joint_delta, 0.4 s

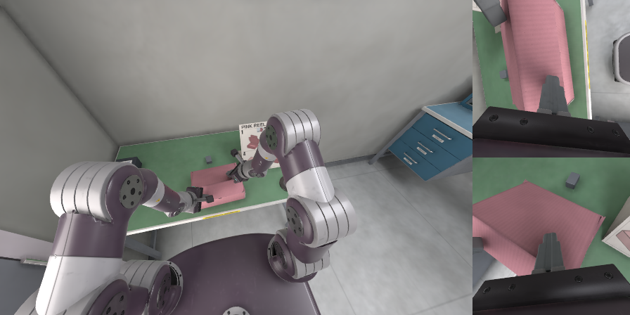R joints -3 11 39 114 125 30 19, 446 -74 183, 48 44 -76, 68 -73 0, 0. L joints -14 -10 62 116 140 25 -57, 361 54 162, 43 -39 -81, -79 26 -55, 0. Torso joints 812. Base. Head -12 50. Camera 17 -16 823, 63 -13 -77, -21 -98 0

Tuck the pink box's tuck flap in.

R502502528492523514467500 L487560565403549523459500 B500500500 E501500
